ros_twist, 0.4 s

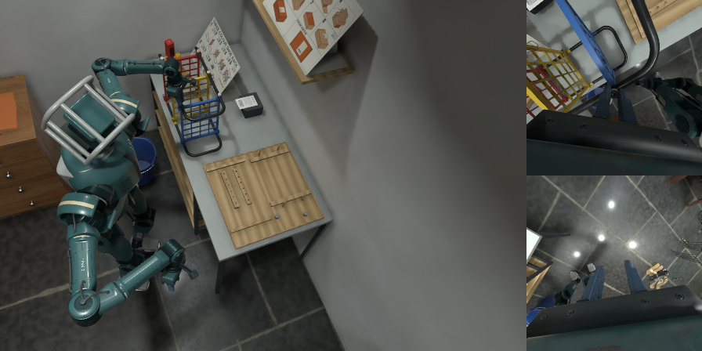R 368 -344 366, 3 -27 -96, -16 -95 26, 36. L 194 499 359, 15 -3 -99, -22 -98 0, 14. Base. Camera 537 -702 1854, 6 51 -86, 98 13 14

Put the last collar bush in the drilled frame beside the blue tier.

right_twist: {linear: {x: 0.000, y: 0.000, z: 0.000}, angular: {x: 0.00, y: 0.00, z: 0.00}}
right_gripper: {position: 0.036}
left_twist: {linear: {x: 0.000, y: 0.000, z: -0.019}, angular: {x: 0.00, y: 0.00, z: 0.00}}
left_gripper: {position: 0.000}
cmd_vel: {linear: {x: 0.000, y: 0.000}, angular: {z: 0.000}}
